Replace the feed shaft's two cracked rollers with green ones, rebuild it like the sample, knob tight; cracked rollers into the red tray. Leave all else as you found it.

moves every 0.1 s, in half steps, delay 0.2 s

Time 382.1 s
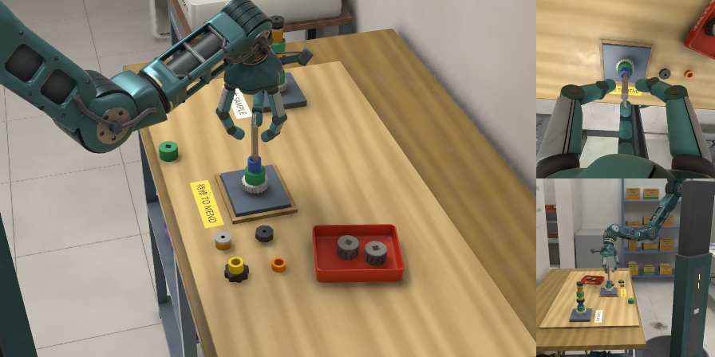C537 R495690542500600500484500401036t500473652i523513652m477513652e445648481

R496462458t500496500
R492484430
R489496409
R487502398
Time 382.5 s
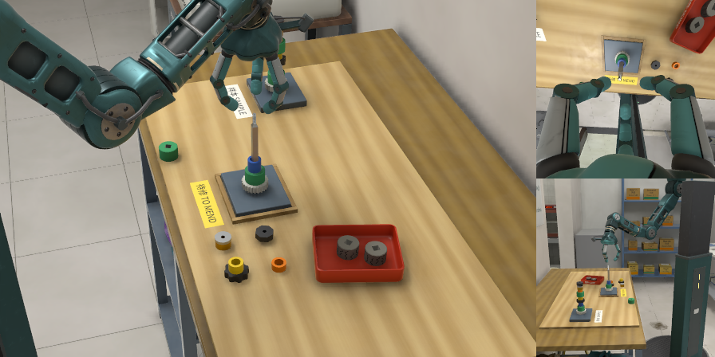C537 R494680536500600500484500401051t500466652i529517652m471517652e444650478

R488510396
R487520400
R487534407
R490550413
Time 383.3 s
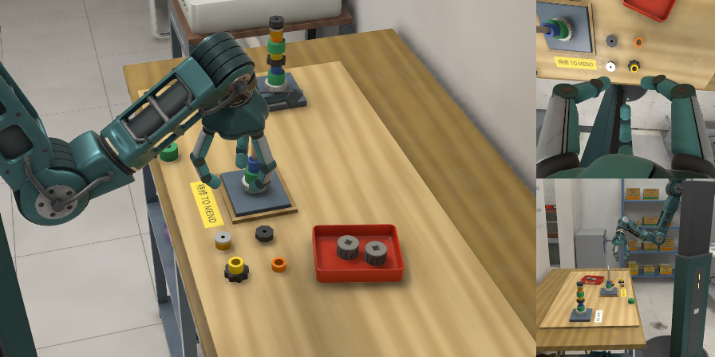C537 R489694496500600500484500401052t500466652i530517652m470517652e428662455

R500592492
R500578498
R500554500
R498532500
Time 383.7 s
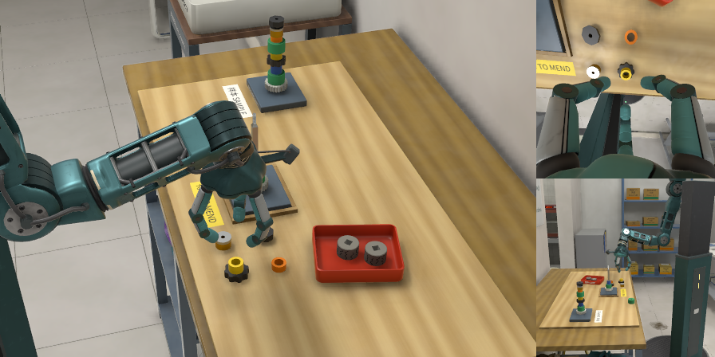C537 R488715492499600500484500401052t500466652i530517652m470517652e424663453

hold
hold
hold
R500500500
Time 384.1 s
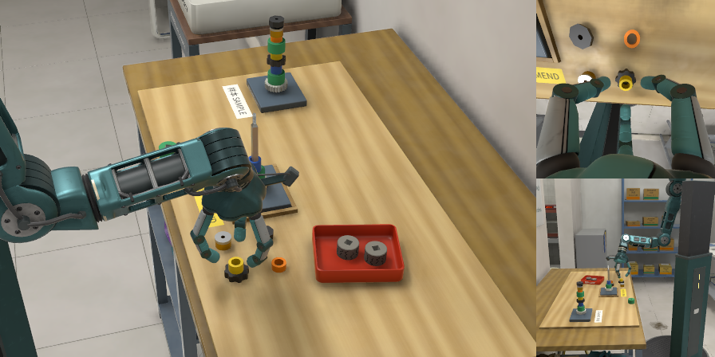C537 R488721492500600500484500401052t500466652i530517652m470517652e423663453

R500504500t500501500i499499500m501499500
R500516498t500504499i494497499m506497499
R500526498t500501500i499500500m501500500
R500534500
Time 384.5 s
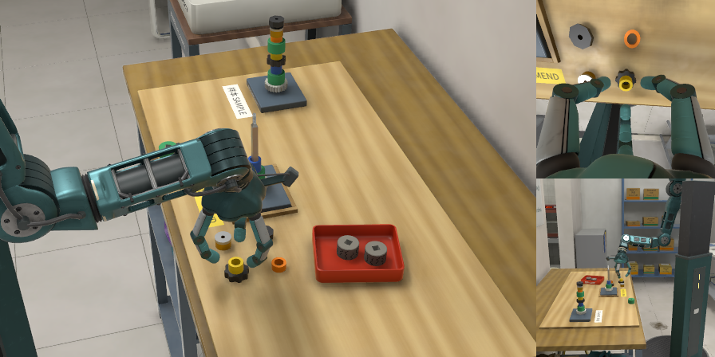C537 R488722492500600500484500401049t500467652i528516652m472516652e423663452

R500536500m499501500
R500532500
R500522500
R500510500
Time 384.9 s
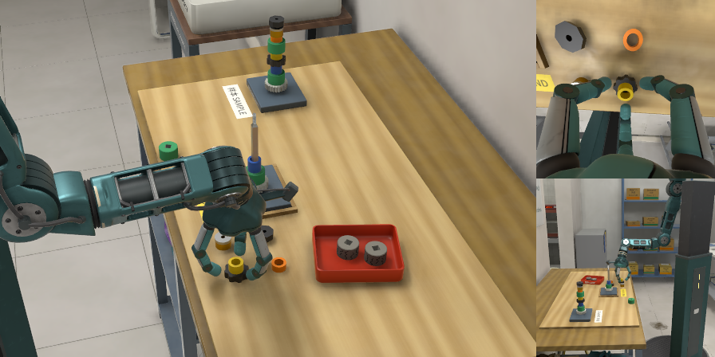C537 R488730492500600500484500401048t500467652i528516652m472516652e424663453

hold
hold
Rt500504500i497498500m503498500
R500500500500498500500t500505500i496498500
Ri496498500m504498500
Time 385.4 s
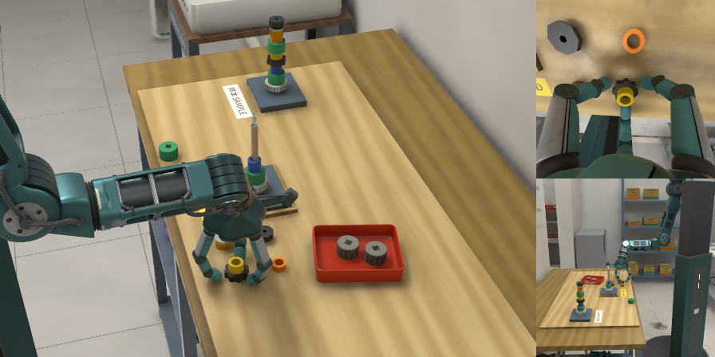C537 R488731492500600500484500401045t500469652i527516652m473515652e424663453

Rt500505500i496498500m504498500
Rt500505500i496498500
Rt500505500i496498500m504498500
Rt500499500i500500501m504498500
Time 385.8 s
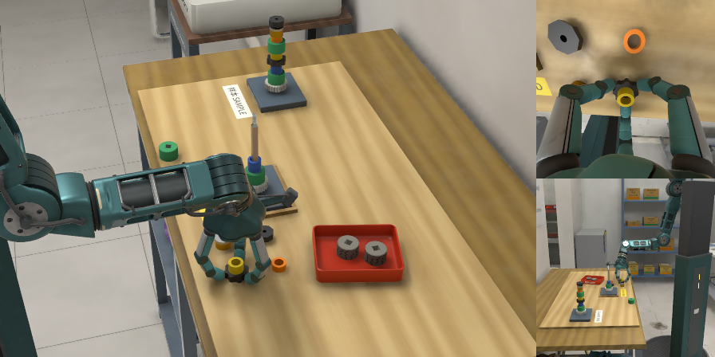C537 R488731492500600500485500401036t500474652i523514652m477513652e424663453

Rt500503499i496498499m503498499
Rt500505498i494496497m505497498
Rt500505498i495497497m503498498
hold
hold
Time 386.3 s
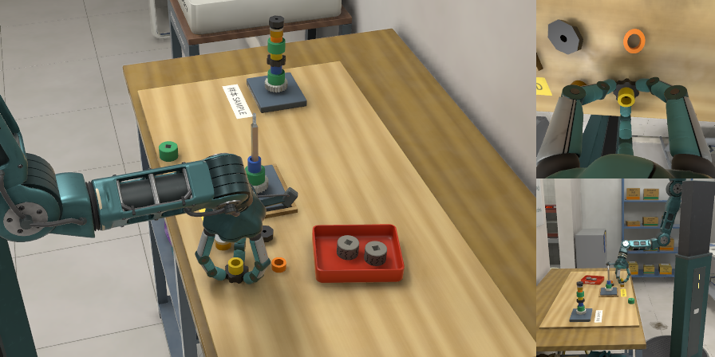C537 R488731492500600500485500401034t500475652i522513652m478513652e424663453

hold
R500486500m504497499
R500470500
R500444502
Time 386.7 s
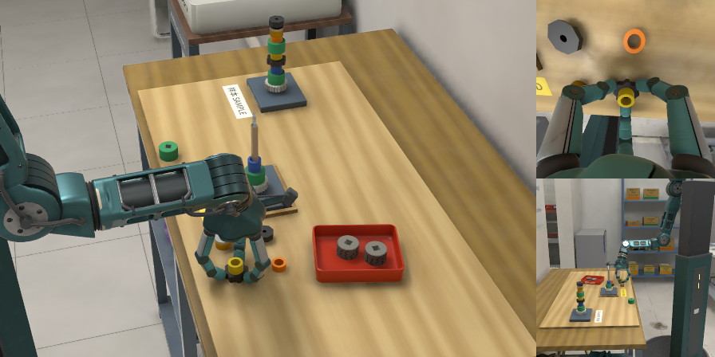C537 R488730492500600500485500401034t500476652i522513652m478513652e424663453

R499422504m505497498
R502406511i495497499
R502400517t500505498i494496498m506497497
R503402530
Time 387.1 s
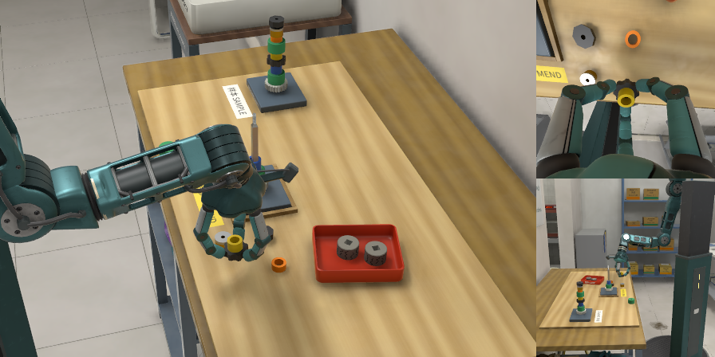C537 R488714493500600500485500401034t500475652i523513652m478513652e424663453

R506406543
R508414560
R509426572
R511440585t500503499i496497498m503498499
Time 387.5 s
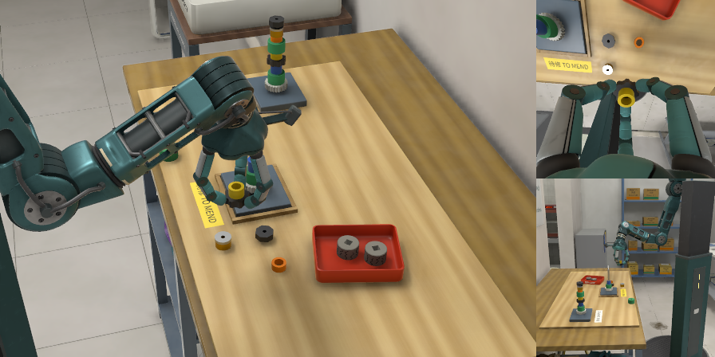C537 R489693502500600500485500401033t500476652i522513652m478513652e431660458

R513454593
R513470600502502500500i496497499
R513480600
R512490595t500504499m504497499
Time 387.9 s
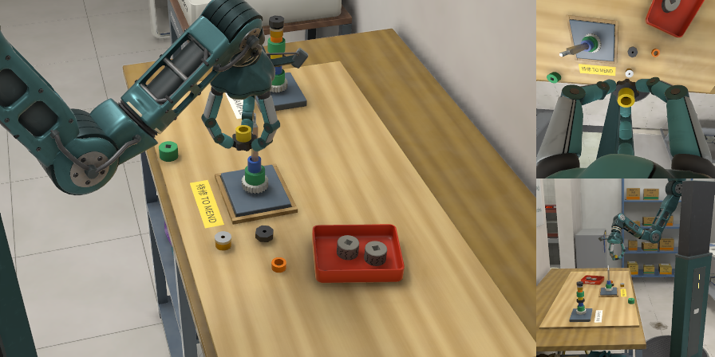C537 R492683522500600500484500401034t500475652i522513652m478513652e441654471

R510496587i494496498m505497498
R508500562t500505498i494496497m506496498
R504500536i494496497
R503500515
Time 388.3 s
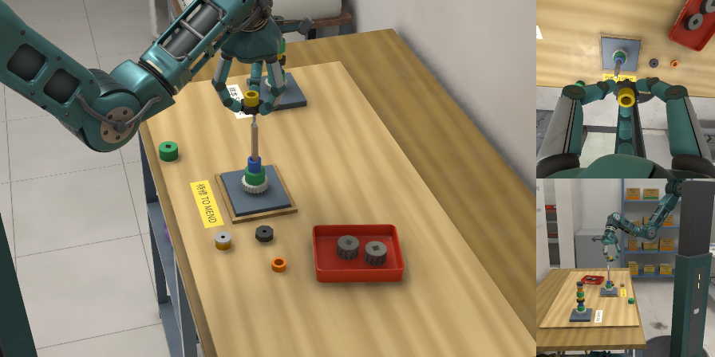C537 R495681541499600500484500401033t500475652i522513652m478513652e446647482

hold
hold
R498500500
hold
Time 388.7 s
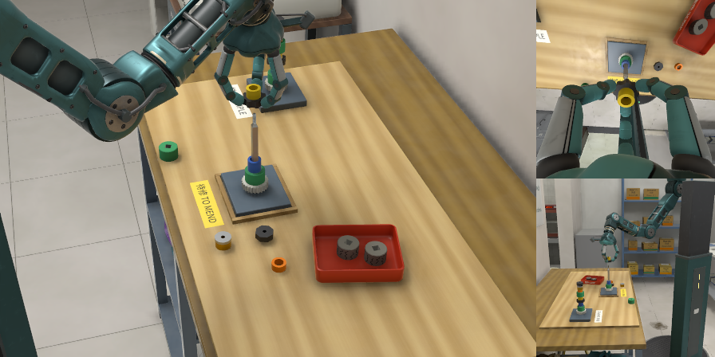C537 R495681542500600500484500401033t500476652i522513652m478513652e447646483

R500506500
R500516500
R500524500
R500530500
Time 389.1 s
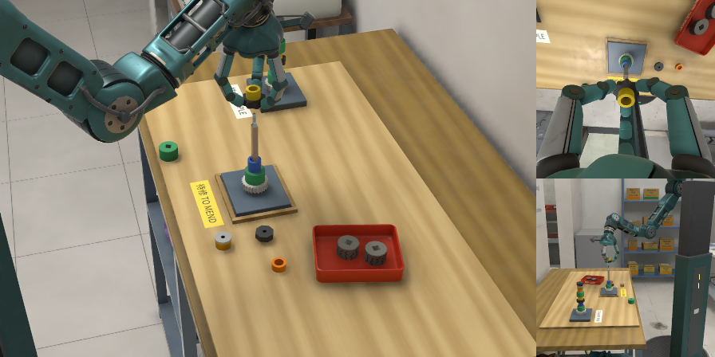C537 R495684543500600500484500401033t500476652i522513652m478513652e446647483

R500532500
R500530500
R500530500
R500530500
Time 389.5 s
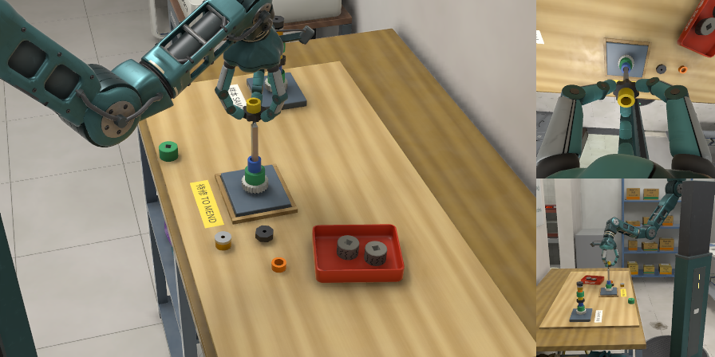C537 R495690543500600500484500401033t500476652i522513652m478513652e445648482

R498536500
R498548500
R500558500
R500562500
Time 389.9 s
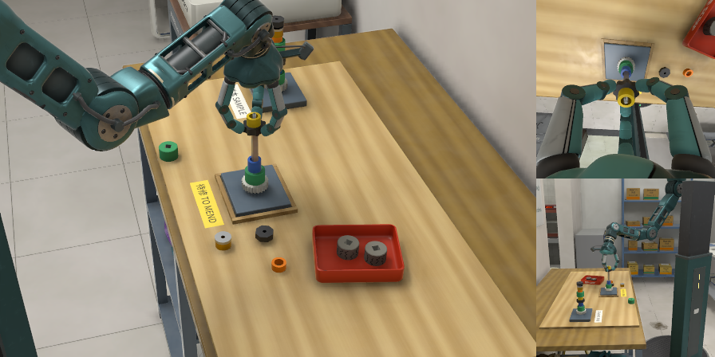C537 R495698543500600500484500401033t500475652i522513652m478513652e444649481

R500552500
R500536500
R500522498
R500510498
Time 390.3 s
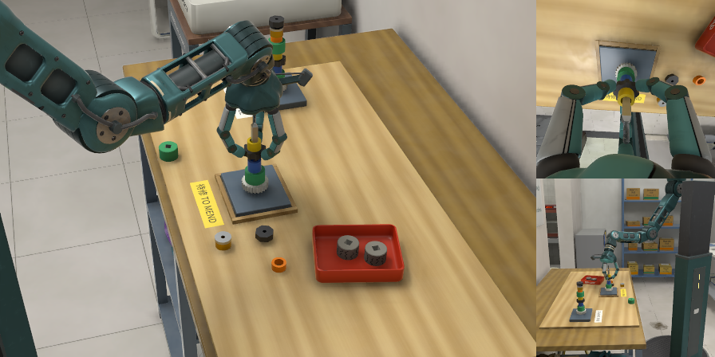C537 R495710543500600500484500401033t500475652i522513652m478513652e444649481

R500502500t500502499i497498499m503498499
Rt500501500i500500501m501500500
R500500500t500499500i501500500m499500500
Rt500498500i501501500m498501500
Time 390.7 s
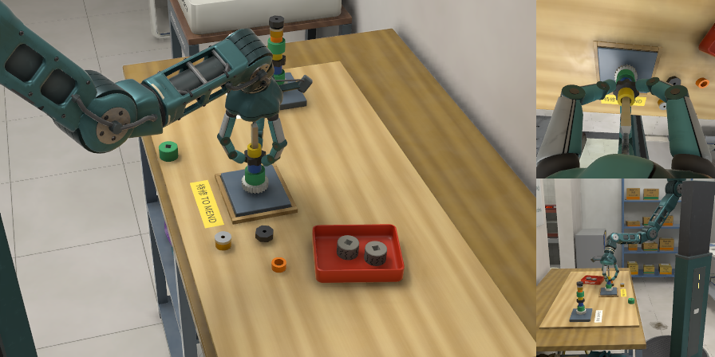C537 R495711543500600500484500401034t500475652i523513652m478513652e444649480

Rt500498500i502501500m498501500
Rt500497500i503501500m497501500
Rt500494500i504503500m495503500
R498500500
hold
Ri502501500
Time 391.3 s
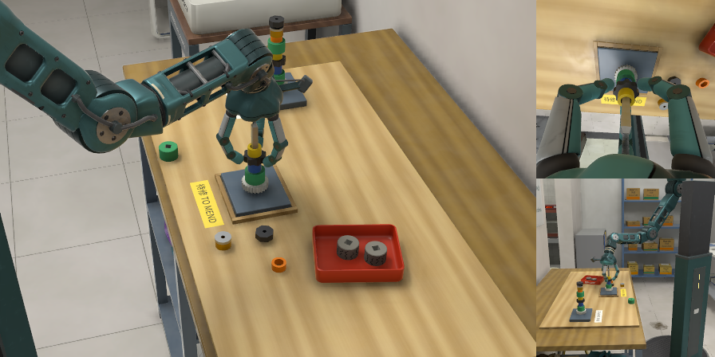C537 R495711543500600500484500401045t500469652i527515652m473515652e444649480

R500490500t500499500
R500476500
R500452500
R500430500
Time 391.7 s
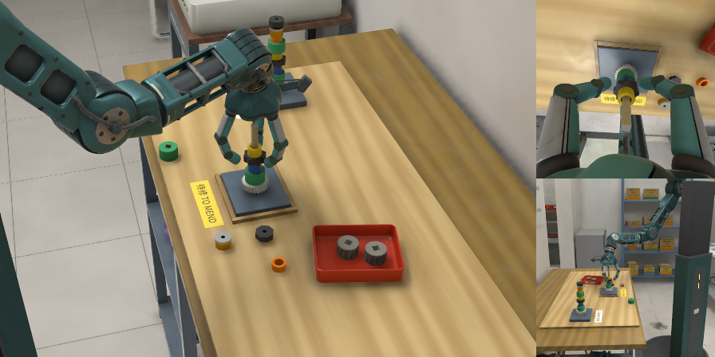C537 R495710543500600501484500401049t500467652i529517653m471517652e444649480

R500412500
R500402500t500501500i499500500
R498414501
R493432504
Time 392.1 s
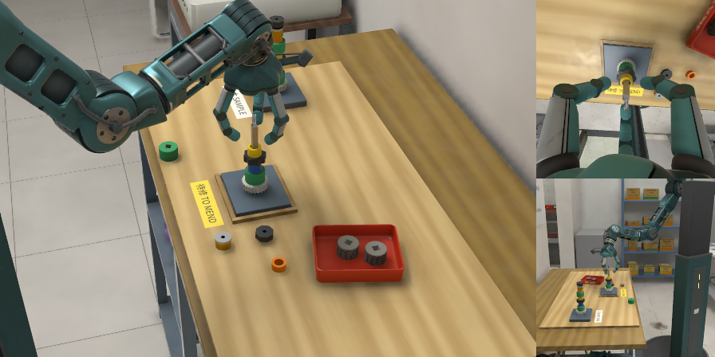C537 R495693543500600501484501401050t500467652i529517653m471517652e445648481

R471458520
R446480538
R426496550
R417500556
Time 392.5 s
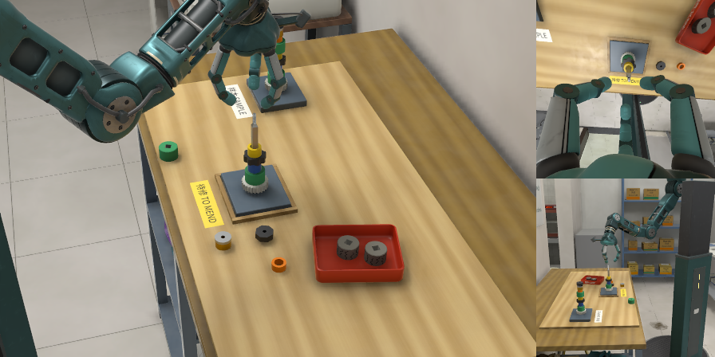C537 R489680547500600501484501401049t500468652i528516652m471517652e443647485

R415506556500498500500
R417516556
R421532553500498500500
R426546550
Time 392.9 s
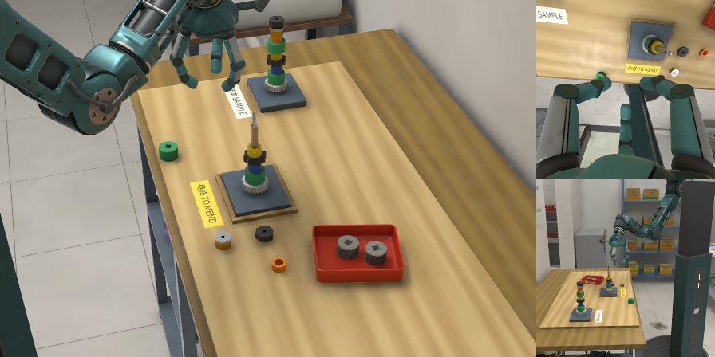C537 R470682560500600500485500401049t500468652i528516652m471517652e435648490

R436564542
R449578533
R466590523
R480596514
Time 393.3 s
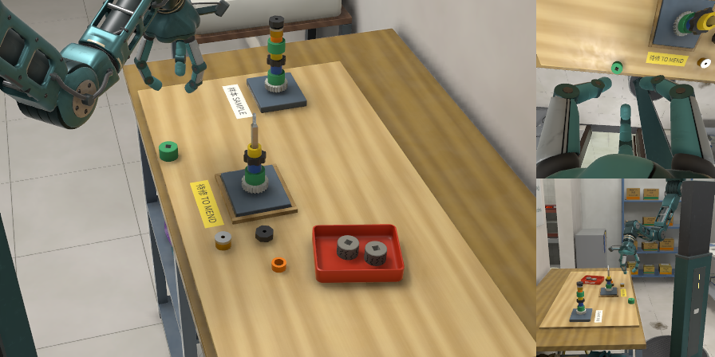C537 R457693569500600500485500401049t500468652i528516652m471517652e427649492

R491594504
R498586501
R500564500
R500540500
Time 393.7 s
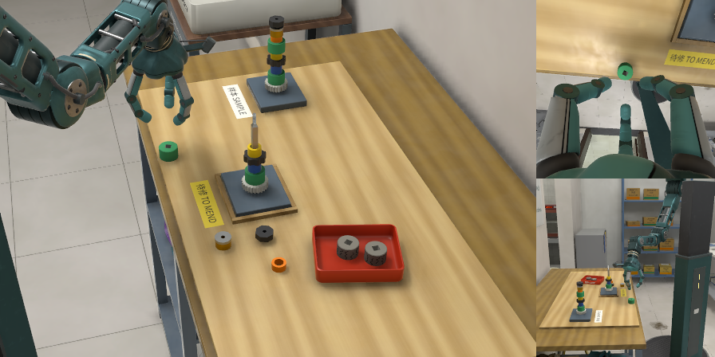C537 R453714571500600500485500401049t500468652i528516652m471517652e426649493

R500520500
hold
R500500498
R500500498
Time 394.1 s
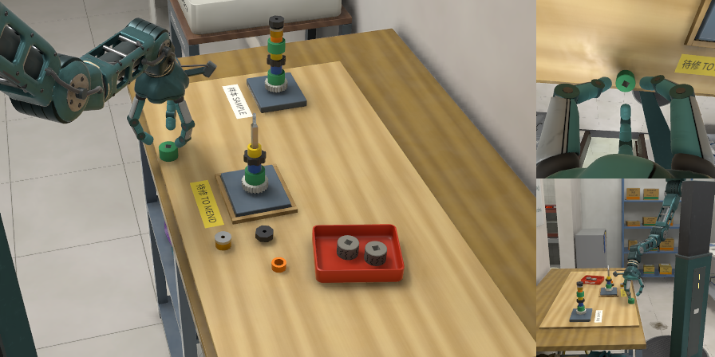C537 R453722571500600500485500401049t500468652i528516652m471517652e427648494

Rt500501500i499499500m501499500
R500506500t500502499i497498499m503498499
R500514500t500501500i499499500m501500500
R500524500t500501500i498499500m502499500
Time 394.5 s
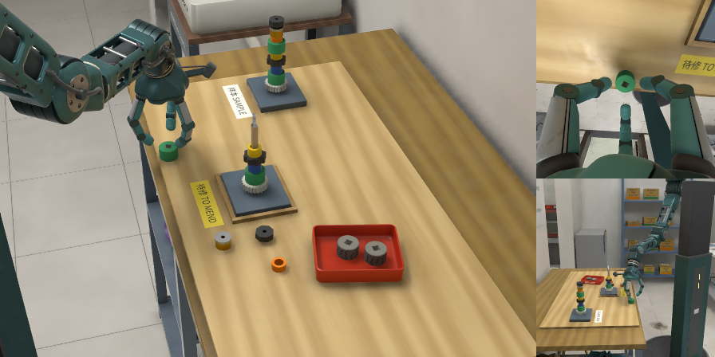C537 R453722571500600500485500401048t500468652i528516652m472516652e427648494

R500532500t500504499i494497498m505497498
R500530500t500500501i499500500m501500500
R500522500t500499501i502501501
R500512500
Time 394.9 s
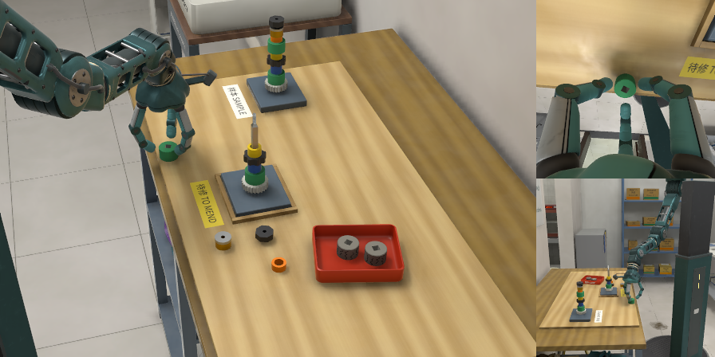C537 R453728571500600500485500401040t500471651i524514651m475514651e428646497

hold
R500500500
Rt500502500i498499500m500500501
Rt500506500i495497500m503498501
hold
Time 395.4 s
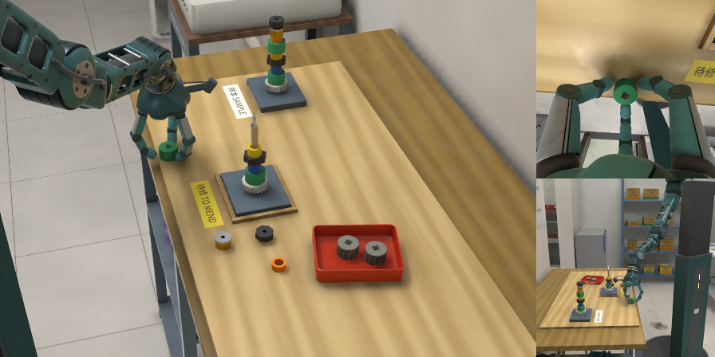C537 R453730571500600500485500401044t500470653i526515653m474515652e428645498

Rt500506500i495497500m505497500
Rt500506500i495497500m505497500
Rt500506500i495497500m505497500
Rt500503498i496498498m504498498
